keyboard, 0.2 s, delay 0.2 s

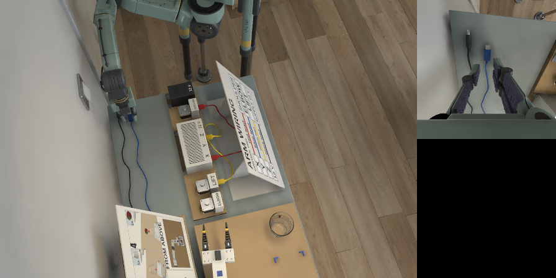R -337 1446 773, 0 100 0, 95 0 31, 27. Base. Camera 1504, -2 91 42, 100 2 0

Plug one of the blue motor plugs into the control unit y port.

> f12 w1
